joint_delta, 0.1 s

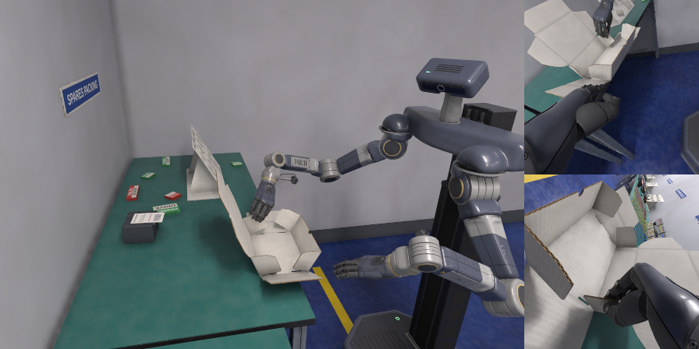R joints 36 60 -54 68 76 -72 -77, 627 -174 893, 40 -2 -92, 10 99 3, 0, tips 14 37 124, 20 49 125, 4 52 125, -12 53 121, -27 49 109. L joints 81 43 -65 106 81 -94 -32, 390 256 892, -12 -20 -97, -67 74 -7, 45, tips 39 -83 86, 26 -136 106, 4 -151 104, -17 -142 100, -38 -123 85. Torso joints 532. Base. Camera 863 977 1552, -19 -91 -38, -98 20 1

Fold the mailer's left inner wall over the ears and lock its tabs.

R497500500494500501497500t506518493i500484493m500498499r500499499l499501500 L535441476427482526421503t505499498i500494494m500498498r500498498l500500500 B500500500
